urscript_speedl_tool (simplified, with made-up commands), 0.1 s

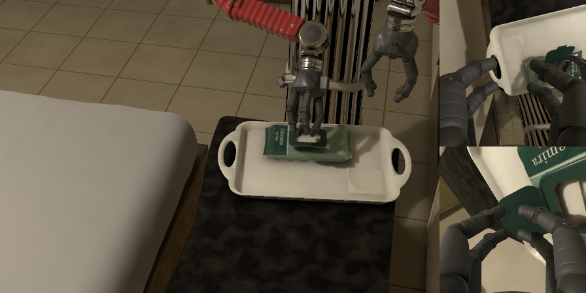R 171 1010 1234, -15 68 -72, 52 67 53, 15, tips 18 -17 145, 18 15 145, -18 14 145, -18 -14 145. L 338 845 1163, -9 98 -15, -94 -3 34, 42, tips 18 29 146, 18 -29 147, -18 -29 147, -18 29 147. Camera 1114, -2 65 76, 100 4 0

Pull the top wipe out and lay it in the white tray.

right: speedl(in_tool([0.017, 0.050, -0.030, -0.29, 0.29, 1.33]), a=5)
right: rq_move(243)
right: set_thumb([0.000, 0.073, -0.027])
right: set_index([0.000, -0.105, -0.040])
right: set_middle([0.000, -0.105, -0.040])
right: set_ring([0.000, 0.100, -0.040])
left: speedl(in_tool([0.000, 0.000, 0.000, 0.00, 0.00, 0.00]), a=5)
left: rq_move(171)
left: set_thumb([0.000, 0.000, 0.000])
left: set_index([0.000, 0.000, 0.000])
left: set_middle([0.000, 0.000, 0.000])
left: set_ring([0.000, 0.000, 0.000])
